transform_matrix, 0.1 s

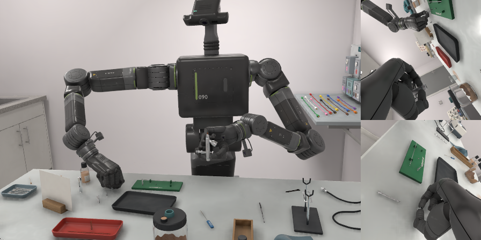R 335 -371 -1, 1 6 -100, 34 94 6, 0, tips 18 36 106, 19 54 108, 6 44 68, -10 41 60, -22 40 54. L 445 -45 152, 91 -33 -24, 34 94 0, 0, tips 18 -35 106, 19 -55 108, 7 -45 63, -10 -43 56, -22 -42 51. Base. Camera 1378 -68 502, -97 -5 -24, -4 100 -4
right matrix: -0.940 0.341 0.014 0.335 0.341 0.938 0.057 -0.371 0.006 0.059 -0.998 -0.001; gripper: 0.000; thumb: 0.018 0.036 0.106; index: 0.019 0.054 0.108; middle: 0.006 0.044 0.068; ring: -0.010 0.041 0.060; little: -0.022 0.040 0.054
left matrix: -0.229 0.344 0.911 0.445 0.082 0.939 -0.334 -0.045 -0.970 -0.001 -0.244 0.152; gripper: 0.000; thumb: 0.018 -0.035 0.106; index: 0.019 -0.055 0.108; middle: 0.007 -0.045 0.063; ring: -0.010 -0.043 0.056; little: -0.022 -0.042 0.051
base: 0.000 0.000 0.000

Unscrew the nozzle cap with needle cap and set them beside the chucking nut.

right matrix: -0.940 0.340 0.017 0.336 0.341 0.938 0.056 -0.371 0.003 0.059 -0.998 -0.004; thumb: 0.018 0.039 0.105; index: 0.019 0.051 0.107; little: -0.021 0.040 0.054
left matrix: -0.230 0.344 0.910 0.445 0.082 0.939 -0.334 -0.045 -0.970 -0.002 -0.244 0.152; thumb: 0.020 -0.055 0.095; index: 0.024 -0.034 0.090; ring: -0.010 -0.042 0.057
